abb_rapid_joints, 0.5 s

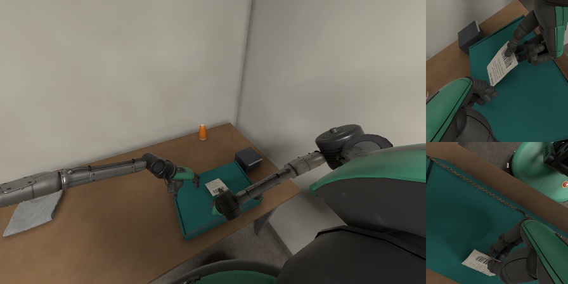R joints 59 55 -110 126 16 -74 -77, 350 -203 118, 89 -18 -42, -42 3 -91, 0, tips 15 40 124, 24 50 125, 6 52 124, -10 43 55, -22 42 50. L joints 83 15 -115 83 98 -34 -16, 409 -73 138, -8 13 -99, -18 97 14, 83, tips 15 2 125, 21 -96 126, 4 -96 125, -12 -96 121, -28 -97 106. Torso joints 422. Base. Head -26 41. Camera 78 -37 689, 67 -33 -66, -43 -90 0
T_ROB_R: MoveAbsJ [59.4,55.5,-110.5,125.9,16.2,-73.6,-77.0], vmax, fine, tool0;
T_ROB_R: g_MoveTo 0.0;
T_ROB_R: Set_thumb [15.3,40.2,124.2];
T_ROB_R: Set_index [23.9,50.2,124.8];
T_ROB_R: Set_middle [6.1,52.0,124.3];
T_ROB_R: Set_ring [-10.1,43.3,55.4];
T_ROB_R: Set_little [-22.0,42.0,50.4];
T_ROB_L: MoveAbsJ [83.1,14.9,-115.3,82.8,98.4,-34.5,-16.4], vmax, fine, tool0;
T_ROB_L: g_MoveTo 83.5;
T_ROB_L: Set_thumb [14.5,2.4,124.6];
T_ROB_L: Set_index [20.7,-96.2,125.6];
T_ROB_L: Set_middle [4.2,-95.8,125.4];
T_ROB_L: Set_ring [-12.4,-96.4,121.5];
T_ROB_L: Set_little [-27.6,-96.9,106.1];
Set_torso [421.6];
Set_base [0.0,0.0,0.0];
Set_head [-25.7,41.2];

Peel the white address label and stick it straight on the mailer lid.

T_ROB_R: MoveAbsJ [58.3,56.2,-110.9,125.5,14.3,-71.5,-75.8], vmax, fine, tool0;
T_ROB_R: Set_thumb [17.4,53.0,119.6];
T_ROB_R: Set_index [21.6,42.7,121.5];
T_ROB_R: Set_middle [5.6,46.4,121.5];
T_ROB_R: Set_ring [-10.2,43.6,55.2];
T_ROB_R: Set_little [-21.4,41.5,51.2];
T_ROB_L: MoveAbsJ [82.1,8.3,-115.6,76.7,99.6,-34.3,-15.3], vmax, fine, tool0;
T_ROB_L: g_MoveTo 83.7;
T_ROB_L: Set_thumb [14.7,2.8,124.5];
T_ROB_L: Set_index [21.2,-96.2,125.5];
T_ROB_L: Set_middle [4.2,-95.6,125.4];
T_ROB_L: Set_ring [-12.5,-96.0,121.5];
T_ROB_L: Set_little [-27.5,-97.2,106.5];
Set_torso [420.6];
Set_base [0.0,-0.1,0.0];
